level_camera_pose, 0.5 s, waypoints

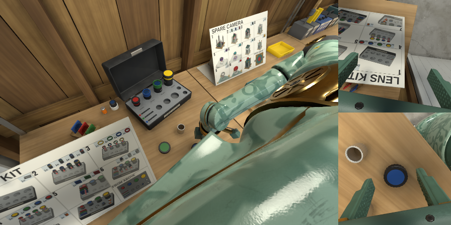R 138 584 252, 0 100 0, -2 0 -100, 66. L -414 316 -13, 0 100 -1, -91 -1 -42, 110. Base. Head -42 55. Camera 1443, 0 82 57, 100 0 0
R534646313500600500498500400066 L396579247500600499409499458110 B500500500 E500500

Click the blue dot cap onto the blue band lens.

R530657313500600500498500400066 L397579247 E501500
